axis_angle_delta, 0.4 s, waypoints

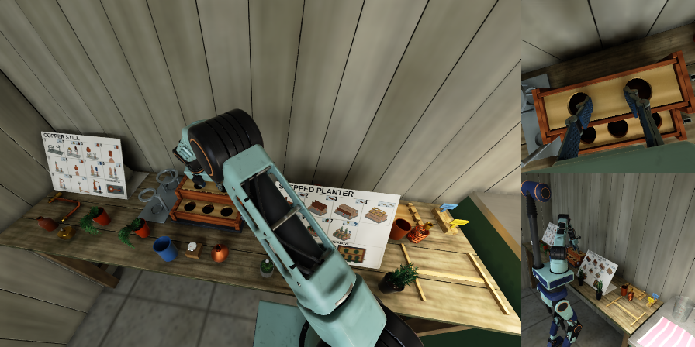R 519 448 122, 31 0 -95, -1 -100 0, 65. Base. Camera 0 148 759, 70 11 -71, 15 -99 0

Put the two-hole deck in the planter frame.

position: -0.1 0.0 -0.6; rotation: 0.16 -0.99 0.01 1.5; gripper: 5.5
base: 0.0 0.0 0.0
